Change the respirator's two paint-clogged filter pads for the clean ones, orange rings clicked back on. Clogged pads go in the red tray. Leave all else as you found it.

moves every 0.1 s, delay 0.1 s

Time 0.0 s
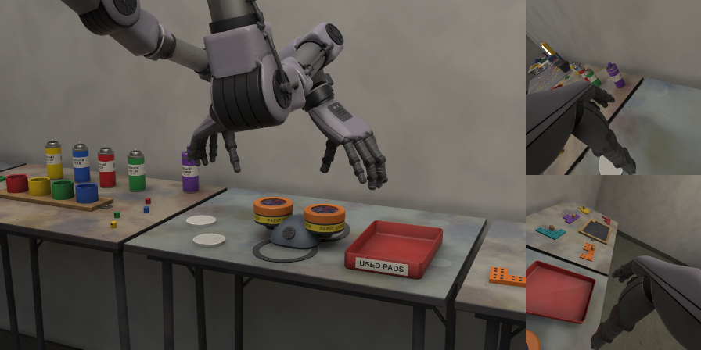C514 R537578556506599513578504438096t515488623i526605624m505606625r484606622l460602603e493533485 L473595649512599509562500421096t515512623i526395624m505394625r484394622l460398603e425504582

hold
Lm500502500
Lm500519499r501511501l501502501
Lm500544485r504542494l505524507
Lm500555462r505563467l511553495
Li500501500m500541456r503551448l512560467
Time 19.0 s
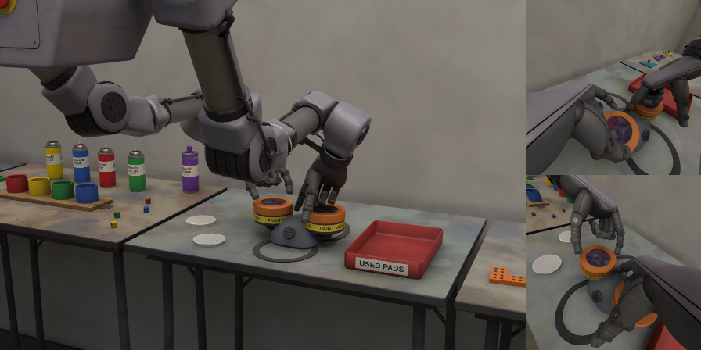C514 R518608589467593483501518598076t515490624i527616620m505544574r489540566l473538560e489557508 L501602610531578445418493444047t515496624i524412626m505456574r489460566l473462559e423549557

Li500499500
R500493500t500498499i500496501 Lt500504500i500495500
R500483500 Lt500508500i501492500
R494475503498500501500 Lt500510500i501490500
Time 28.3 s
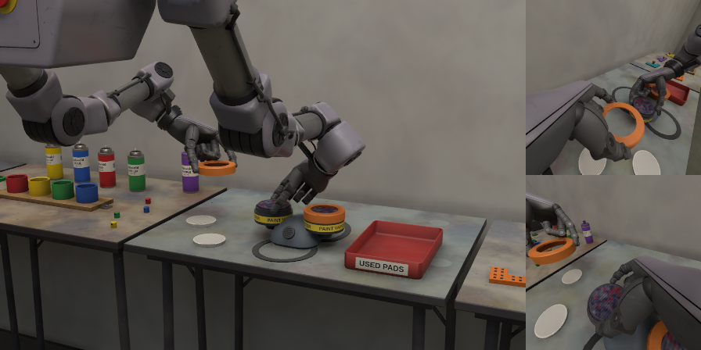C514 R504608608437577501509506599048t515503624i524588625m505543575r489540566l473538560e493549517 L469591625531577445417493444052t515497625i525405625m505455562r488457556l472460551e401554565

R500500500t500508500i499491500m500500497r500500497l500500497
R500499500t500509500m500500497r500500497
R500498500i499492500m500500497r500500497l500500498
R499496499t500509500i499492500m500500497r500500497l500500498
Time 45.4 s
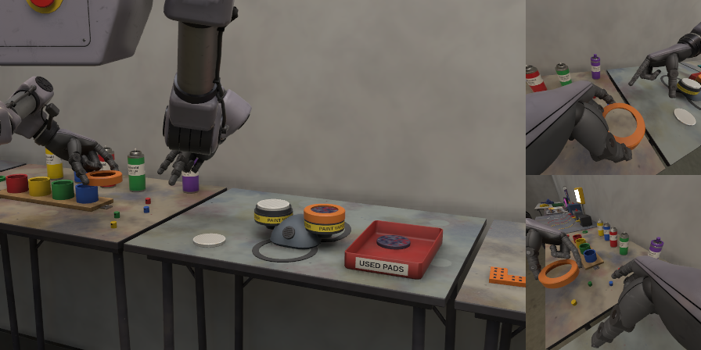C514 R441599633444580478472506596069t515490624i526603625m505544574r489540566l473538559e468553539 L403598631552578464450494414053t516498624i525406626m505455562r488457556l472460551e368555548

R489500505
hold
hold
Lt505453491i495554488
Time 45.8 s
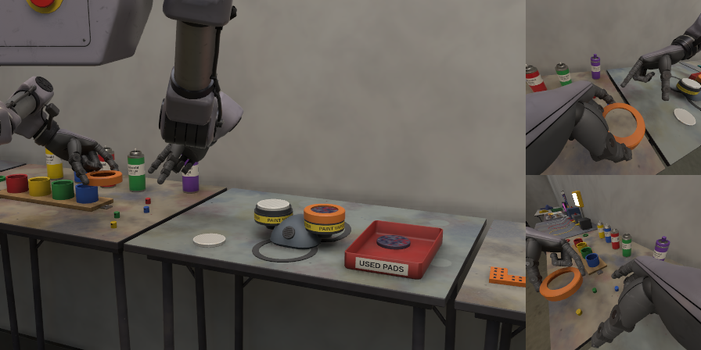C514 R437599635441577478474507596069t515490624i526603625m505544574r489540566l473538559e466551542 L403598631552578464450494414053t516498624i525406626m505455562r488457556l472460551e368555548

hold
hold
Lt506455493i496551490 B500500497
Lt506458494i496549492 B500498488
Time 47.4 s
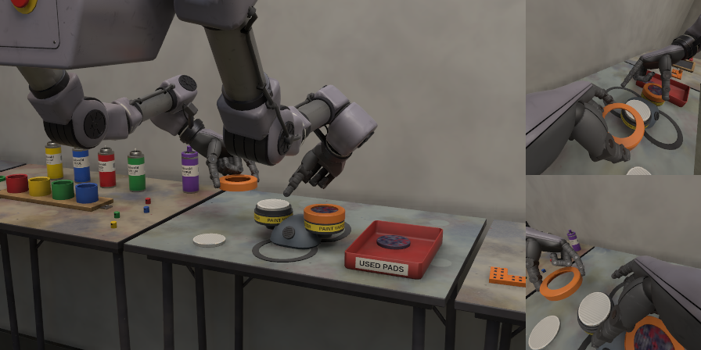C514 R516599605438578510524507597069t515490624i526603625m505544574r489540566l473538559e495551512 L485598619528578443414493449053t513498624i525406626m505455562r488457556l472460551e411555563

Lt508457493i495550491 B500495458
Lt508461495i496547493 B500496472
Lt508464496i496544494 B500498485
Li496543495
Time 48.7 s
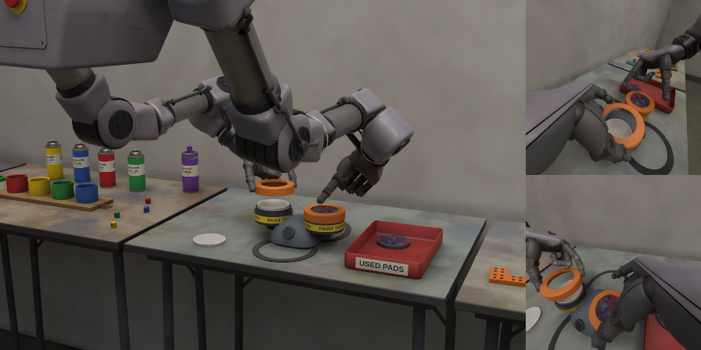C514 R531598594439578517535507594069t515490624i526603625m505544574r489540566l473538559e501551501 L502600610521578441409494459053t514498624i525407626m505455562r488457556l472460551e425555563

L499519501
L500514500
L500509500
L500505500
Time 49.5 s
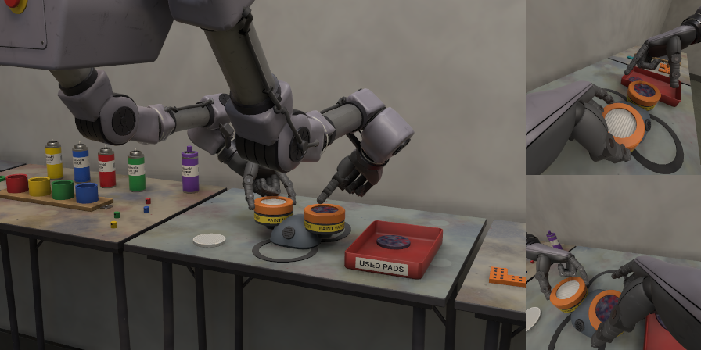C514 R531598594439578517535507594069t515490624i526603625m505544574r489540566l473538559e501551501 L501609611521578441409494459053t514498624i525407626m505455562r488457556l472460551e425554564

L500503500
L500506500t508452491
L500508500
L499511499
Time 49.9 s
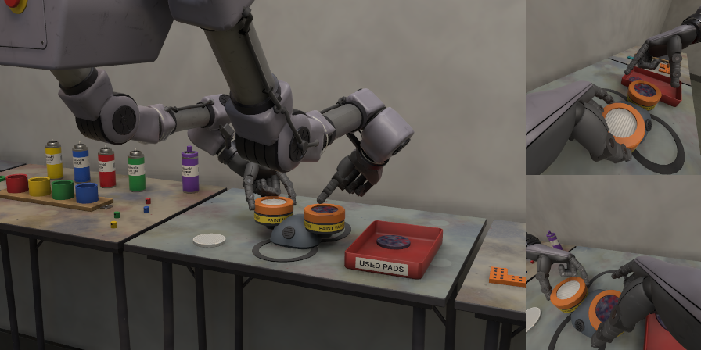C514 R531598594439578517535507594069t515490624i526603625m505544574r489540566l473538559e501551501 L501609611522578441409494459053t516499624i525407626m505455562r488457556l472460551e426553565

L499513498
L499515498t501449491i496548491
L498516497499499502500
L498517497
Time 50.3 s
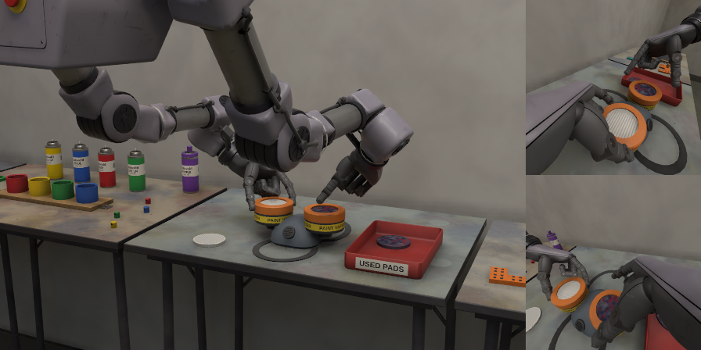C514 R531599594439578517535507594069t515490624i526603625m505544574r489540566l473538559e501551501 L502610611522578442409496460054t517501624i525409626m505456561r488457556l472460551e426553565

hold
hold
hold
L499508498499500502500t500472500i498525499m500500501
L500500499500500500500t500499500i500500501m500500501
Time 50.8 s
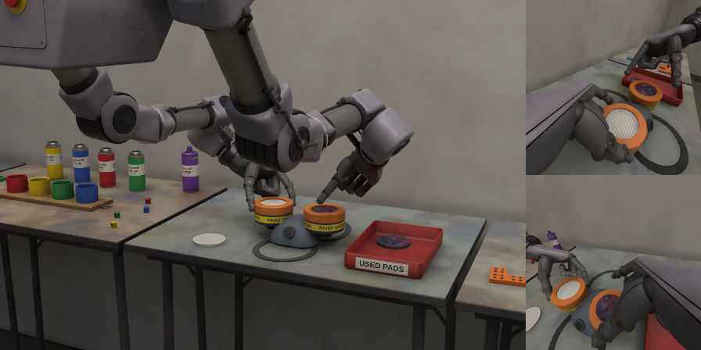C514 R531599594439578517535507594069t515490624i526603625m505544574r489540566l473538559e501551501 L502610612523578442409496459054t517502624i524409626m505456560r488457556l472460551e426553565

L500498500t500501500i500499500m500500499
L500498500m500500499
L500495501t500500501
L500491500t500501500i500499500
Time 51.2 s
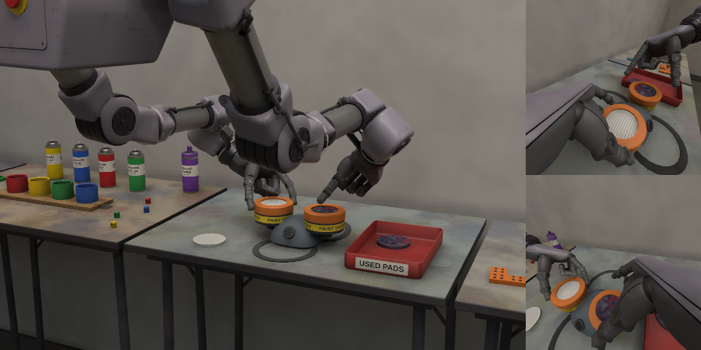C514 R531598594439578517535507594069t515490624i526603625m505544574r489540566l473538559e501551501 L502609611523578442409497459058t517504624i525407626m505456560r488457556l472460551e425554565

L501484499500501501500t500504500i500496500m500500501
L504478495501502503500t499506499i501491500m500501506r500502504l500501504
L511475488503506508500t499507499i501490499m500501508r500501505l501502505
L517477482505509512500t499504499r500501505l501502506
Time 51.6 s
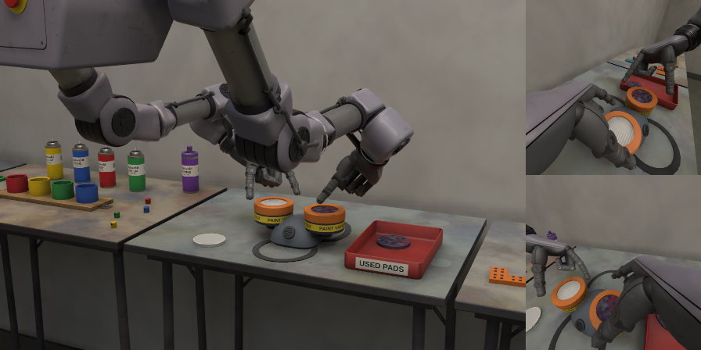C514 R531598594439578517535507594069t515490624i526603625m505544574r489540566l473538559e501551501 L503602610519580443408494461067t517509624i525399626m505457564r488458558l473461553e426554563

L521479479506511513500m500500506r500501505l500501504
L520483478506511514500t499500500m500500506r500501505l500500503
L519486478506511514500r500501504
L519489478506510514500m500499503l500500501
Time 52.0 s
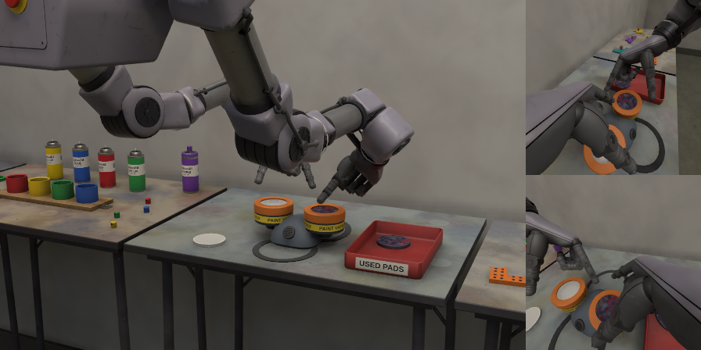C514 R531598594439578517535507594069t515490624i526603625m505544574r489540566l473538559e501551501 L509594602496586449406479474071t516512623i526395625m505457572r489459564l473462559e438550558

L516496482505509511500
L512503487503507508500
L505505493502504505500
hold
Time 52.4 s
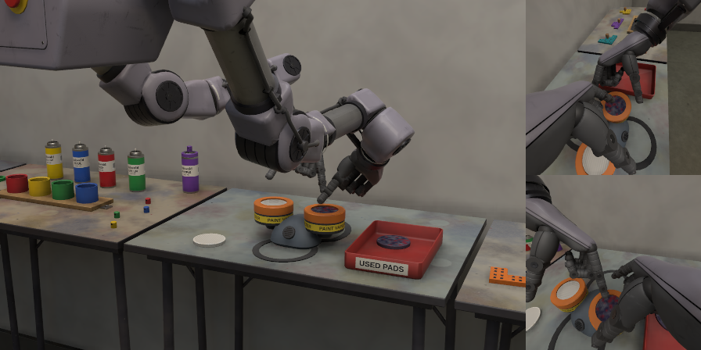C514 R531598593439578517535507594069t515490624i526603625m505544574r489540566l473538559e501551501 L515593596478587455407467483072t515512623i526395625m505456574r489460566l473462559e450544554

L500501499
hold
R500502500 L500502500
R500510500 L500509500
R499518500 L500516500
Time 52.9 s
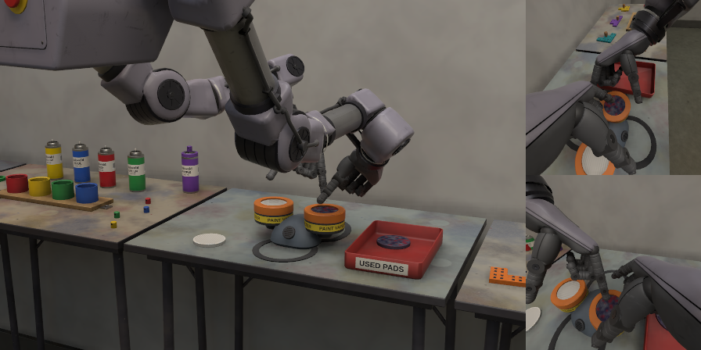C514 R531599594439578517535507594069t515490624i526603625m505544574r489540566l473538559e501551501 L515594595477587456407467483072t515512623i526395625m505456574r489460566l473462559e451543554

R499521501 L500517500
R500519501 L501514500
R500514500 L501510500
R500510500 L501507500
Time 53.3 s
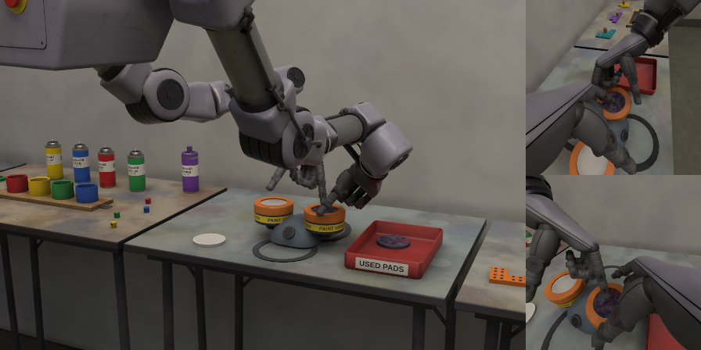C514 R531606594439577517534507594069t515490624i526603625m505544574r489540566l473538559e503549502 L515600595477587456407466483072t515512623i526395625m505456574r489460566l473462559e450543555

L499507500
L500506501
R500500500 L500507501
L498509500
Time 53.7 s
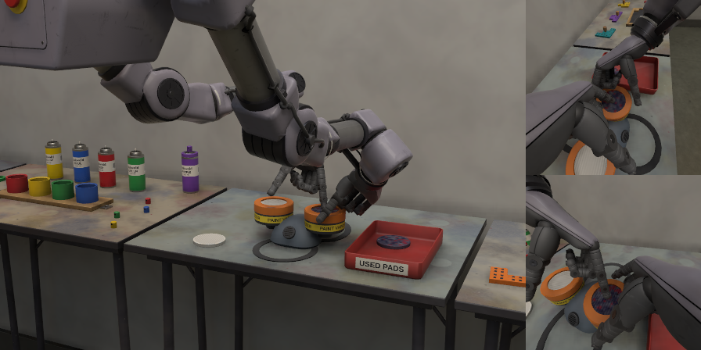C514 R531609594439578517535507594069t515490624i526603625m505544574r489540566l473538559e504549502 L515602595478587456407467483071t515512623i526396625m505456574r489460566l473462559e450543555

hold
Li501496499
Li501495498
Li501494498
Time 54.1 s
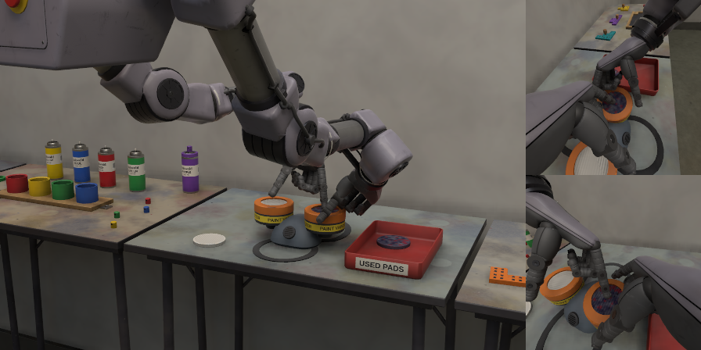C514 R531609594439578517535507594069t515490624i526603625m505544574r489540566l473538559e503549502 L516602596479587456406470484070t515512623i526398626m505456574r489460566l473462559e450543555

Rt500504501i500499500
Rt500508501i499495501 Li501493498
Rt500511500i499492500
Rt500511500i499490500 Li501493498
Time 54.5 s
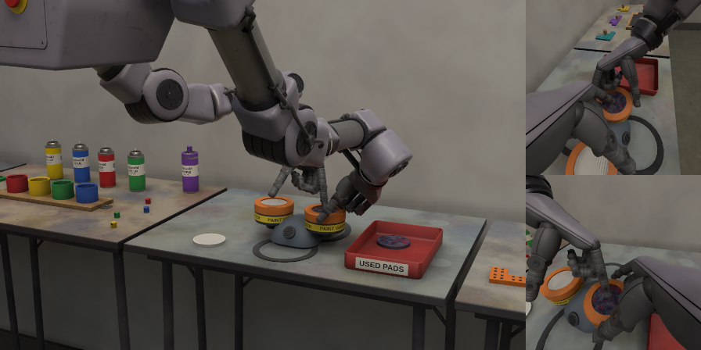C514 R531609594439578517535507594061t515495625i525599626m505544574r489540566l473538559e503549502 L516602596480588456406470484071t515512623i526396625m505456574r489460566l473462559e450543555

Rt500499500
Rt500512502i499491502m500500499r500500499 L497508498499499504500
Rt502533500i498472501m500500497r500500497l500500498
Rt503552493i496455494 L496507498
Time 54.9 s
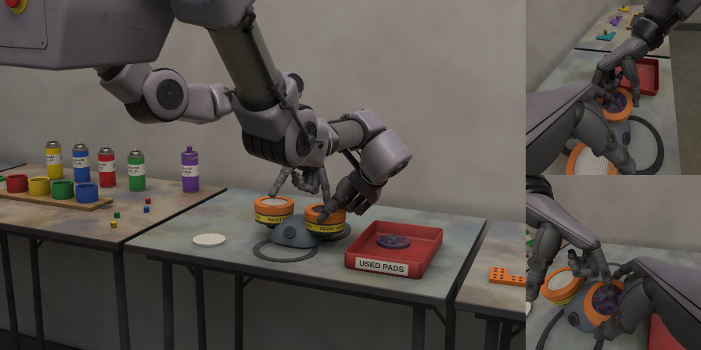C514 R531609594439578517535507594055t514498625i525593626m505544573r489540566l473538559e503549502 L516602596480587456406470483073t515512623i526392623m505456574r489460566l473462559e450543555

Rt504552492i496454493m500500497r500500497l500500497 L496508498i500499500
R500499500t504551491i496453491m500500497r500500497 L496510498i500501501
R500497500t505551491m500500497l500500498 L496512498i500502501
R500495500m500500497r500500497l500500498 L496513498
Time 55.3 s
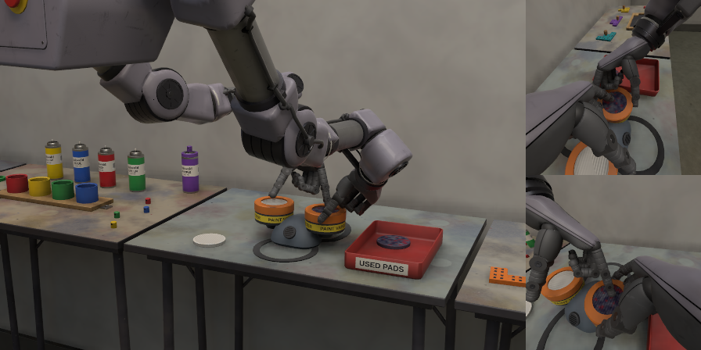C514 R531608594439578517535507593053t513501625i525593627m505544569r489540562l473538556e503549502 L516602596481587456406471483073t515512623i526392624m505456574r489460566l473462559e450543556

R500493501m500500497l500500498 L495514498i500501500
R501490501t508548492i496451492m500500497r500501497l500501498 Li500501500
R501488502
R500490500m500500497r500501498l500501498
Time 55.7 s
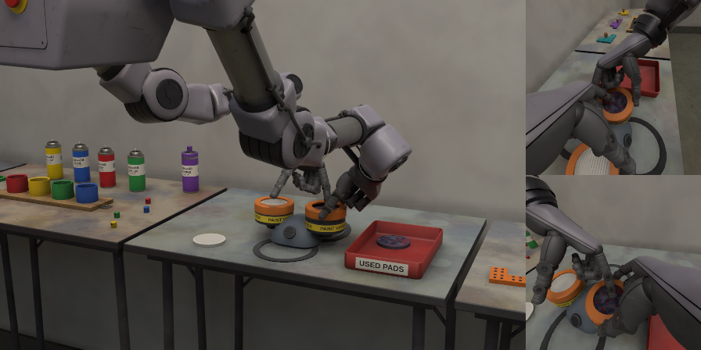C514 R531606594439578517535507593052t511502625i525594626m505544565r488541558l473538553e502550502 L517603596482588456405473484072t515512623i526395624m505456574r489460566l473462559e449543556

R498493498
Ri496450491m500501498r500501498l500501498 L492514496
R499499498
Li500501500
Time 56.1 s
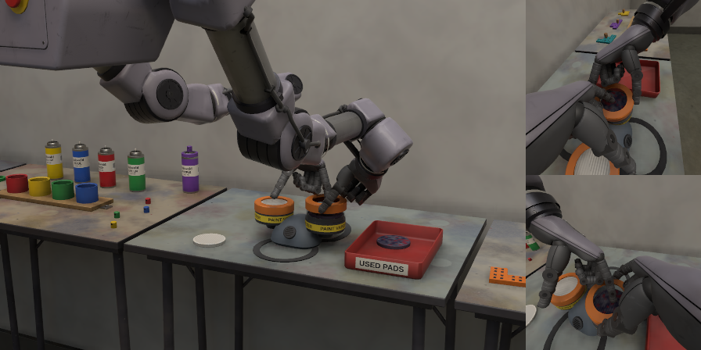C514 R531603594439578517535507594052t512502625i525594626m505544563r488542556l472539551e502550502 L517603596483588456405473484072t515512623i526395624m505456574r489460566l473462559e449543556

Rt509548491r500501500l500501500 Li500503501
Li500504501
R499501499 Li500505502
L494506497500499506500t500497501i499509502
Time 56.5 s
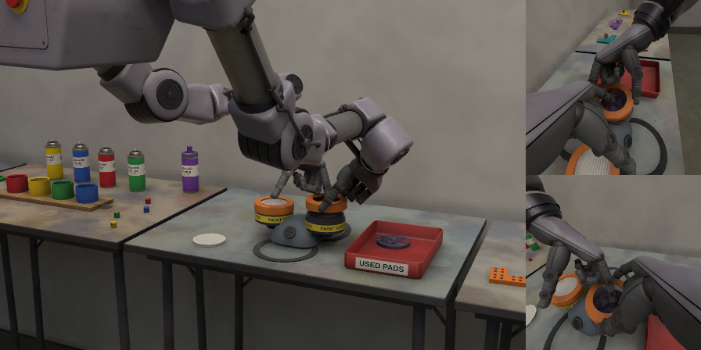C514 R531603594439578517535507594052t514503625i525595626m505545563r488543556l472540551e502550502 L517603596483588456405473484071t515512623i526396625m505456574r489460566l473462559e449543556

L497493499500500502500t500494501i499509501
R503500498500501500500 L499481499499500500500t499491501i499508501
R512498498500503500500 L500472501t500496501i500503500
R524495497500507500500t507546492i495448491 L502475501499498499500t500496500
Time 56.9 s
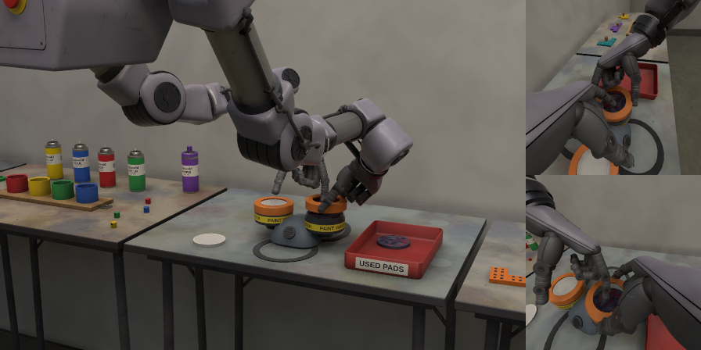C514 R532603594439578517535507593051t514504625i525595626m505545563r488543556l472540551e502550502 L516598596484588455405474484059t515505624i525405626m505456574r489460566l473462559e449544555

R534494494500510500500 L505483500497496497500t500489502i499511501m500500499r500500499l500500499
R540494491500512500500 L509495500495493494500t500500499i500501500m500500501r500501500l500501500
R545492492500513500500 L514504502493489491500t500501500i500499500m500500501l500500501
R545492493500513500500 L516512502492487489500t500486500i499513500m500500499r500500499l500500499
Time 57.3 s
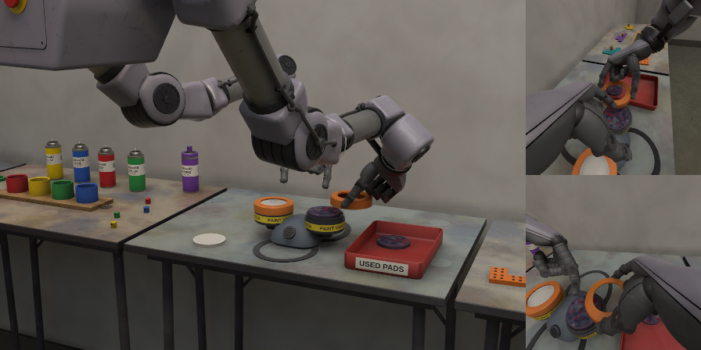C514 R546600591442578526548507587051t515504625i525595626m505545563r488543556l472540551e507550499 L520592596493587451405479478052t515500625i524410626m505456574r489460565l473463559e448545555

R542493493500513499500 L517516500491486487500t500500499i500498500m500501500r500500501l500499500
R534495493500511499500 L515517500492487488500t500503499m500501500r500500501
R525496495500508500500 L512519500494489491500i501490499m500500501r500500501l500500501
R515497498500505500500 L508515501496493494500
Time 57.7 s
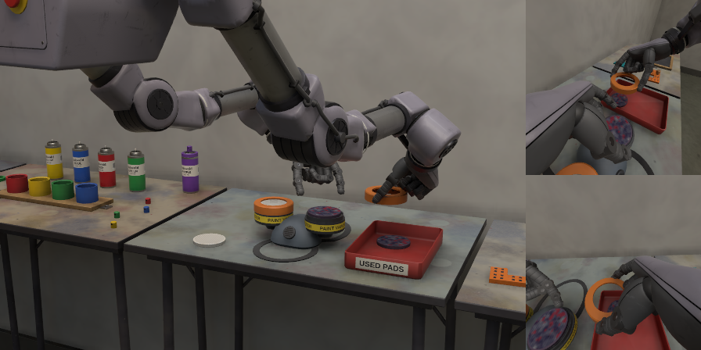C514 R562598589448578535562507578051t515504625i525595626m505545563r488543556l472540551e514548497 L527598596516580442408491463052t515499624i525408627m505457574r489460566l473462559e445547556

R508498500
hold
L500501500
hold
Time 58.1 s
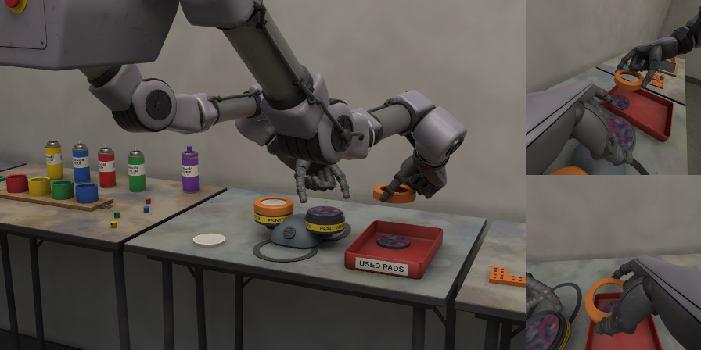C514 R565597589449578536564507576052t515504625i525595626m505545563r488543556l472540551e516547497 L529601596521577440409493459056t515502624i525406626m505456575r489460566l473462560e444547556

hold
L500507499
L499514499501500500500
L499516499
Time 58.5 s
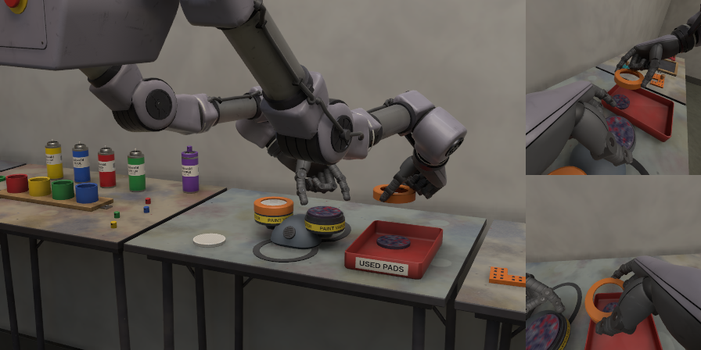C514 R565597589449578536564507576052t515504625i525595626m505545563r488543556l472540551e516548497 L529603596521577440409493459056t515502624i525406626m505456575r489460566l473462560e444547556

L499513500
L500509501
L500507501
hold
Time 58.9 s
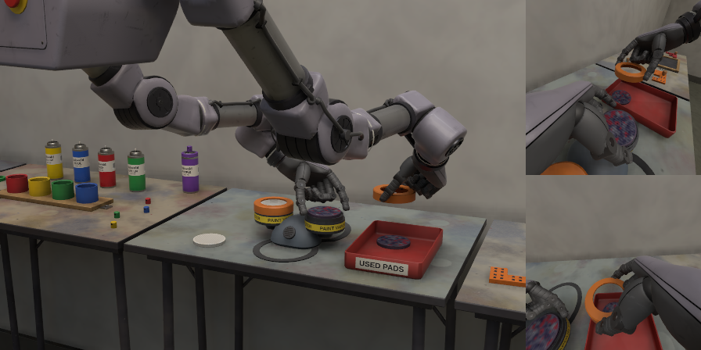C514 R565597589449578536564507576052t515504625i525595626m505545563r488543556l472540551e516548497 L529608596521578441409493459056t515502624i525406626m505456575r489460566l473462560e444546558

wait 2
Lt500496500i500502500
Lt500493500i499506500
Lt500490500i499509500
Lt500489500i499510500
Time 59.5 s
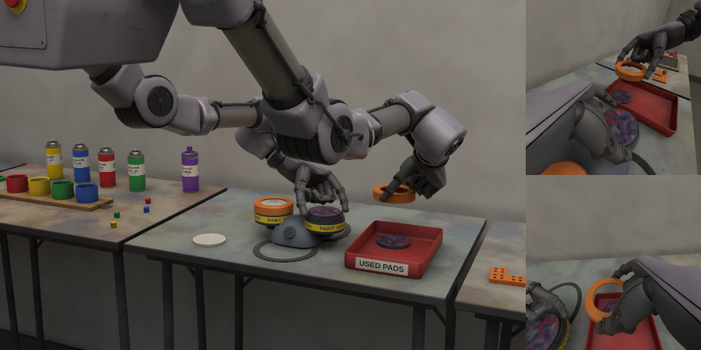C514 R565597589449578536564507576052t515504625i525595626m505545563r488543556l472540551e516548497 L529608596521578441409493459051t515498624i525408626m505456575r489460566l473462560e445546558

Lt500498500i500501500
Lt500495500i500503500m500500497r500500498l500500498
Lt500492500i500506500r500500497
R500500499 L500501499m500500497r500500497l500500497
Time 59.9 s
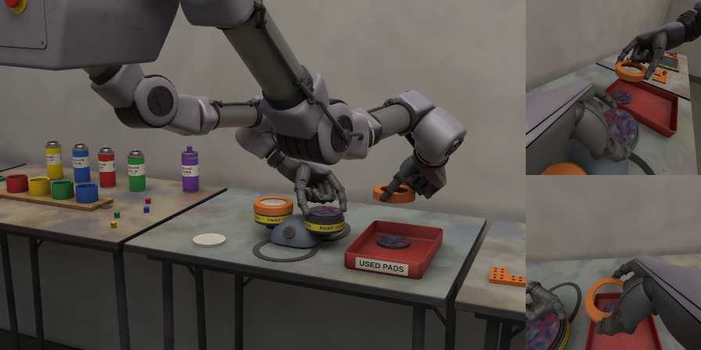C514 R565597589449578536564507576052t515504625i525595626m505545563r488543556l472540551e516548497 L529608596521578441409493459046t515495624i524412626m505456574r489460566l473462559e445546558

L500500499t500492500m500500497r500500497
L500498499t500492500i500506500m500500497r500500497l500500498
L500495499t500492500m500500497r500500497l500500498
L501491499i500507500m500500497r500500497l500500498
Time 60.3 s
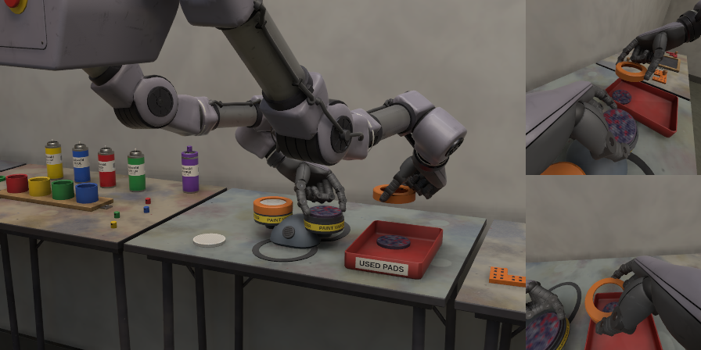C514 R565597589449578536564507576052t515504625i525595626m505545563r488543556l472540551e516548497 L529608596521578441409493459043t515493624i524414626m505456570r489460562l473462556e444546558

L498487502502499500500m500500497r500499498l500500498
L495483508504497502500
L489481513507494504500m500499498r500499499l500499498
L486482518510491505500
